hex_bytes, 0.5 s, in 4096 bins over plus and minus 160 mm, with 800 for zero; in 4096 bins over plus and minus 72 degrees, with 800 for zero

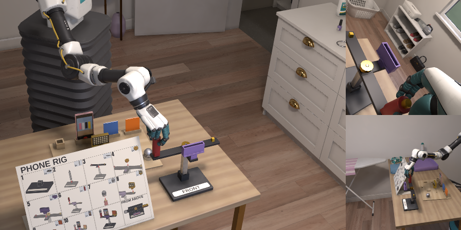R 4 1134 1441, 0 100 0, 83 -1 -56, 22, tips 15 27 124, 24 64 125, 6 64 125, -10 43 56, -22 42 51. Base. Camera 1373, 3 58 81, 100 -5 0

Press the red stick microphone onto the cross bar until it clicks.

8077EB8AE800800800F1A8088EC79A7F378B7D580378C7CB800800800800800800800800800
